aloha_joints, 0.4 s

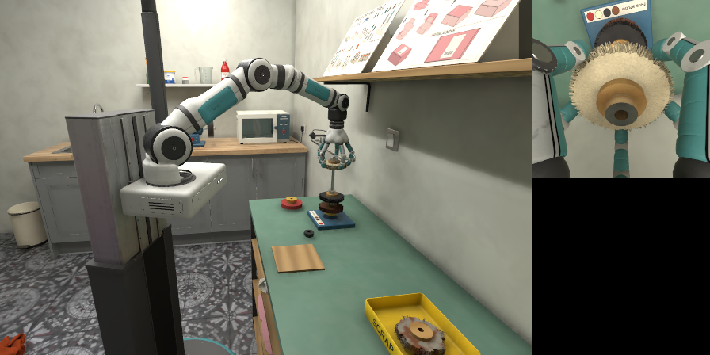R joints -43 50 59 0 70 0, 563 479 1096, 0 0 -100, 72 69 0, 102, tips 0 -60 147, 57 -19 147, 35 47 147, -34 47 146, -56 -18 146. Torso joints 784. Base. Camera 493 -767 1413, -17 94 -30, 98 18 0
[-0.759, 0.876, 1.033, 0.002, 1.227, -0.002, 0.65, 0.000, -0.060, 0.147, 0.057, -0.019, 0.147, 0.035, 0.047, 0.147, -0.034, 0.047, 0.146, -0.056, -0.018, 0.146, 0.784, 0.000, 0.000, 0.000]

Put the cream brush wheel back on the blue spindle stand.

[-0.759, 0.880, 1.043, 0.002, 1.213, -0.002, 0.55, 0.000, -0.037, 0.143, 0.023, -0.008, 0.139, 0.013, 0.020, 0.139, -0.013, 0.020, 0.138, -0.023, -0.007, 0.138, 0.784, 0.000, 0.000, 0.000]
